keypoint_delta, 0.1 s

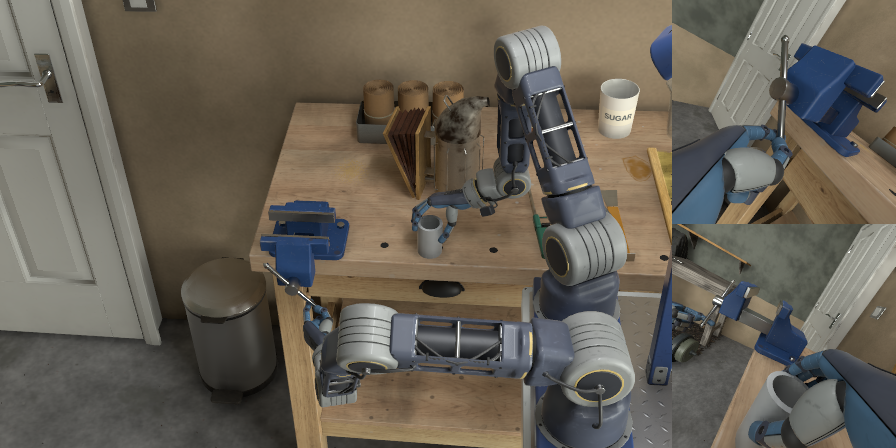R 113 1387 1605, -41 87 -26, -87 -29 40, 47, tips 13 11 105, 18 69 105, 3 70 105, -11 66 102. L -101 1463 1449, 46 13 88, 89 -5 -46, 0, tips 28 -65 80, 24 -92 102, 4 -34 54, -8 -32 49. Camera 2328, -4 64 76, 100 6 0

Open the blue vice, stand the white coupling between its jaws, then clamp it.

R500500500486495506513504494t500515498i500491500m500491499r500497500 L500500500500500500500500500t500499500i501501501m500500500r500500500
